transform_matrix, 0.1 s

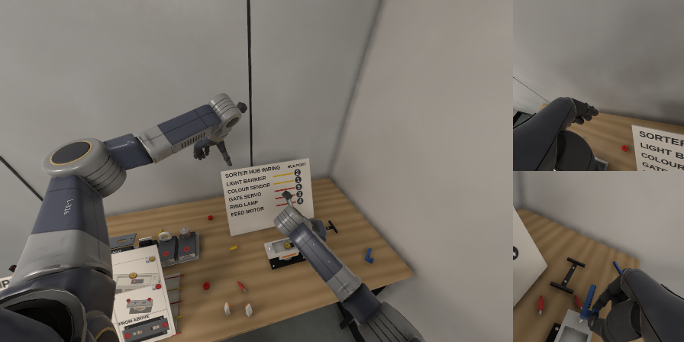R 564 -77 139, 24 9 -97, 39 -92 1, 0, tips 15 37 124, 16 57 125, 7 45 63, -10 43 56, -22 42 51. L 636 285 384, 13 -8 -99, -36 -93 3, 96, tips 15 12 123, 21 -106 124, 4 -106 125, -13 -107 122, -28 -104 102. Base. Camera 120 20 755, 77 18 -61, 22 -98 0
right matrix: 0.888 0.390 0.242 0.564 0.379 -0.921 0.091 -0.077 0.259 0.011 -0.966 0.139; gripper: 0.000; thumb: 0.015 0.037 0.124; index: 0.016 0.057 0.125; middle: 0.007 0.045 0.063; ring: -0.010 0.043 0.056; little: -0.022 0.042 0.051
left matrix: 0.923 -0.361 0.134 0.636 -0.353 -0.932 -0.083 0.285 0.155 0.029 -0.988 0.384; gripper: 0.096; thumb: 0.015 0.012 0.123; index: 0.021 -0.106 0.124; middle: 0.004 -0.106 0.125; ring: -0.013 -0.107 0.122; little: -0.028 -0.104 0.102
base: 0.000 0.000 0.000

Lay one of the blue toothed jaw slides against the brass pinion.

right matrix: 0.889 0.407 0.212 0.545 0.399 -0.913 0.079 -0.027 0.225 0.014 -0.974 0.135; thumb: 0.017 0.047 0.121; index: 0.017 0.047 0.121; middle: 0.006 0.045 0.063; ring: -0.011 0.042 0.056
left matrix: 0.923 -0.362 0.132 0.636 -0.353 -0.932 -0.083 0.285 0.153 0.030 -0.988 0.383
